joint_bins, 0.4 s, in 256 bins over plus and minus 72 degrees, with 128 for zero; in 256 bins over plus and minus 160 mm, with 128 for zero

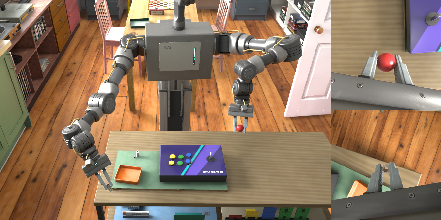R joints 64 19 24 29 -70 -66 -160, 758 -356 98, 44 43 -79, 44 -87 -23, 14. L joints 112 37 -114 121 -69 -7 150, 523 248 165, 31 -1 -95, -36 -93 -11, 33. Torso joints 786. Base. Camera 1668 -172 1149, -80 5 -60, 6 100 0

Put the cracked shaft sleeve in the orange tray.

119 106 163 165 106 83 147 25 128 128 128 128 128 128 128 0 128 128 128 128
